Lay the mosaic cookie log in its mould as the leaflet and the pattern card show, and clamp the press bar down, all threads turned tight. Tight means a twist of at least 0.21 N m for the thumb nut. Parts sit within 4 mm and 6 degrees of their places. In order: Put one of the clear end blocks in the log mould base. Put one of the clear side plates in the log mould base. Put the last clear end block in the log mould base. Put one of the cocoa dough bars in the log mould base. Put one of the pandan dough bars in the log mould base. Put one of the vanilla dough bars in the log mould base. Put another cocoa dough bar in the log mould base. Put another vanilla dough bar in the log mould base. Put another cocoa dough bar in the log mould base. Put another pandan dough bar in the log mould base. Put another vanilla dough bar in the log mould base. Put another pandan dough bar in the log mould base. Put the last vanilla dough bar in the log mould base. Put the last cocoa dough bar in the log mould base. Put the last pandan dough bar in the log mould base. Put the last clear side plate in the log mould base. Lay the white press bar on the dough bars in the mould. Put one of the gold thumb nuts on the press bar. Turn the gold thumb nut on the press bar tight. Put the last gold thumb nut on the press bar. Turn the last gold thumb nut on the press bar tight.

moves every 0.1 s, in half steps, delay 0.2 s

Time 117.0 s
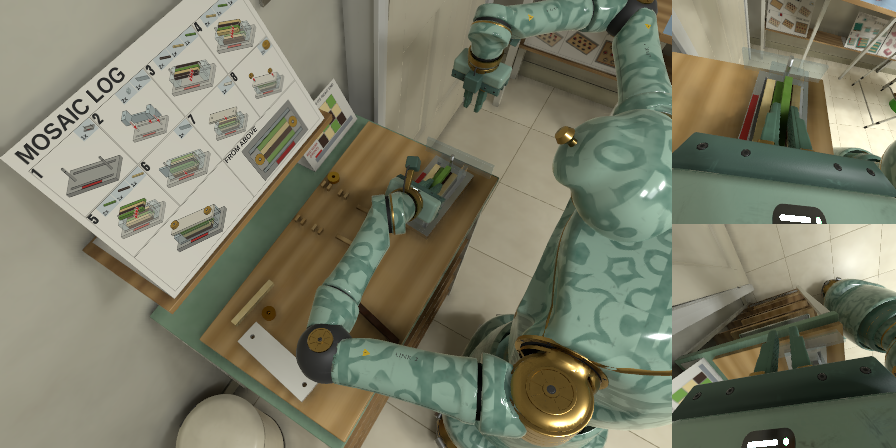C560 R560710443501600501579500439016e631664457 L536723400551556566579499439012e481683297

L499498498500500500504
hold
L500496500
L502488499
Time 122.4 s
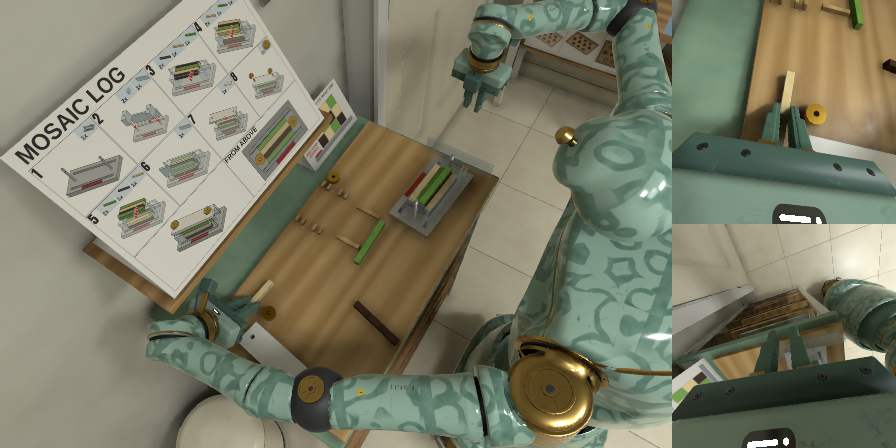C560 R560710443501600501579500439016e631664457 L436735337544570557579500439012e479683280

L522464490502496499500
L542458480504494499500e507474391
L569460474504498499500
L602468477505504496500
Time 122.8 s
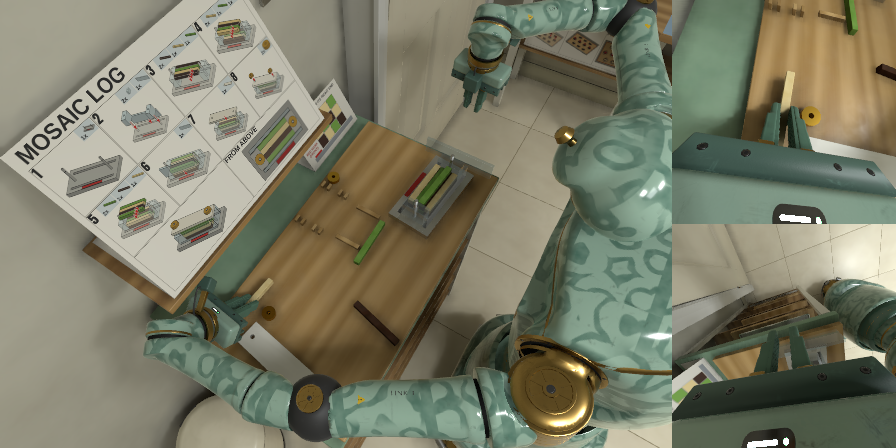C560 R560710443501600501579500439016e631664457 L438731337543570557580500440012e479681273

L621472487502508495500
L628472500502512495500
L628470512500510496500
L627472521499504498500
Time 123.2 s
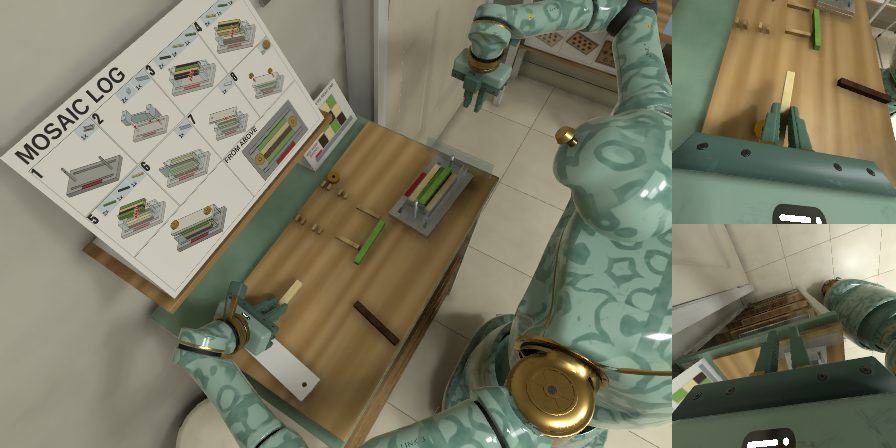C560 R560710443501600501579500439016e631664457 L456724332545568558579500439012e483678249

L624474529498498501500
L622474536500496500500
L620476543e501492497
L619478550e489494521
